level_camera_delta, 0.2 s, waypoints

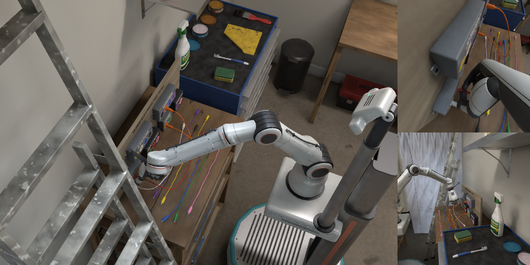R -162 1661 1031, -47 87 -14, 37 34 87, 0, tips 25 53 154, 26 78 158, 9 63 90, -14 61 81, -31 59 73. Base. Camera 1737, 4 79 61, 100 -5 0

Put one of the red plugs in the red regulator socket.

R498502501500500500500t505530482i507472481m500500499r500501499l501500500 B500500500
